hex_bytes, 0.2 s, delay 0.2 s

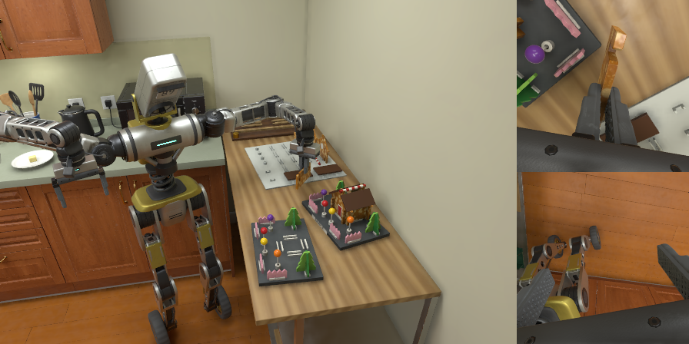R -545 612 917, 0 100 0, -86 0 -51, 110. L 161 756 1286, -1 100 1, -85 -1 53, 7. Base. Camera 914, -2 51 86, 100 3 0

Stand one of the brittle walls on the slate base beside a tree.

800800800800800800000A2D6DE7BB8057F1988F18800800800
